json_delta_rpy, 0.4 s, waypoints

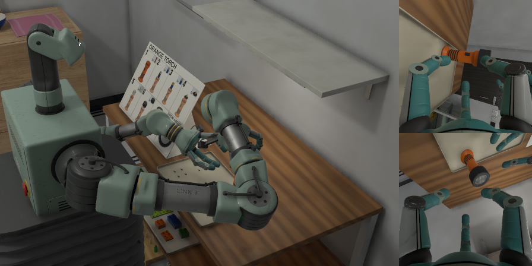R 528 -105 229, 48 16 -86, 61 65 46, 68, tips 0 -42 146, 36 21 147, -36 21 146. L 534 42 105, 53 -79 -31, 57 6 82, 65, tips 0 41 146, 35 -20 146, -35 -21 147. Base. Camera -176 -1074 1079, 42 72 -55, 88 -48 3

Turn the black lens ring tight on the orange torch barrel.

{"done": true}
